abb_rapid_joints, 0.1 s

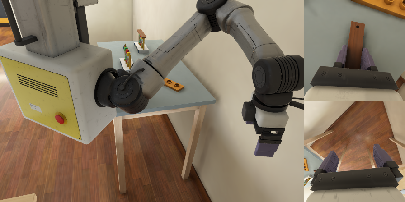R joints 130 23 63 123 63 79 -77, 36 -607 308, 9 -12 -99, -96 -27 -6, 94. L joints 66 18 -92 118 -161 91 88, 467 -29 34, 71 -13 -69, -19 -98 0, 37. Torso joints 267. Base. Camera -409 -503 658, 75 32 -58, 42 -90 5
T_ROB_R: MoveAbsJ [130.2,22.6,63.2,122.6,63.1,78.7,-77.2], vmax, fine, tool0;
T_ROB_R: g_MoveTo 94.0;
T_ROB_L: MoveAbsJ [66.0,18.0,-92.4,118.1,-160.9,91.0,88.1], vmax, fine, tool0;
T_ROB_L: g_MoveTo 37.4;
Set_torso [267.1];
Set_base [0.0,0.0,0.0];

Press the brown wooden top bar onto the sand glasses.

T_ROB_R: MoveAbsJ [130.2,22.6,63.3,122.7,63.2,78.6,-77.3], vmax, fine, tool0;
T_ROB_L: MoveAbsJ [69.7,19.1,-89.5,118.5,-155.9,94.0,89.0], vmax, fine, tool0;
T_ROB_L: g_MoveTo 25.6;
Set_base [0.1,-0.1,0.0];
